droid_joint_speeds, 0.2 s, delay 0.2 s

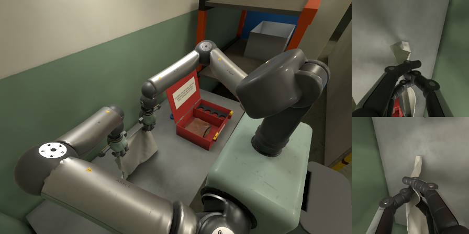R joints 116 16 -125 96 -61 7 -13, 612 -106 326, 26 -5 -96, -96 -1 -26, 0, tips 0 3 142, 23 -7 143, 0 15 150, -23 -3 144. L joints 115 21 -122 98 -60 6 -15, 608 103 328, 26 -2 -97, 97 -1 26, 0, tips 0 -6 141, 23 12 140, 0 -17 152, -23 6 140. Torso joints 889. Base. Camera 91 324 1016, 43 -59 -69, -81 -58 -1

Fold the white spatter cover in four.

[-0.10, 0.08, -0.03, 0.33, 0.07, -0.38, 0.22, 1.00, 0.000, 0.000, 0.000, 0.000, 0.000, 0.000, 0.000, 0.000, 0.000, 0.000, 0.000, 0.000, -0.11, 0.07, -0.04, 0.32, 0.07, -0.40, 0.20, 1.00, 0.000, 0.000, 0.000, 0.000, 0.000, 0.000, 0.000, 0.000, 0.000, 0.000, 0.000, 0.000, 0.000, 0.000, 0.000, 0.00]
